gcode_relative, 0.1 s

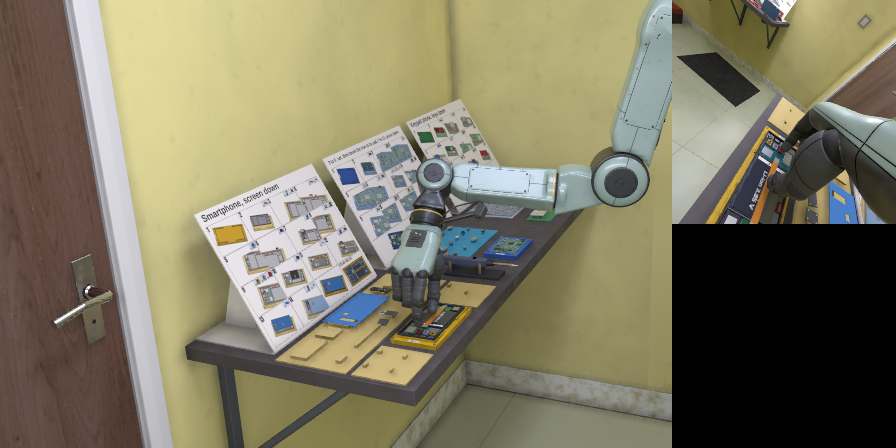R 478 257 43, 0 1 -100, -3 100 1, 25, tips 20 25 149, 20 87 150, 8 52 90, -13 48 79. Base. Camera -142 1501 649, 52 -80 -29, -85 -52 -9

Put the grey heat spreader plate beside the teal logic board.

G91 G1 X-0.1 Y0.2 Z3.1 A0.0 B0.0 C0.0 S24.8
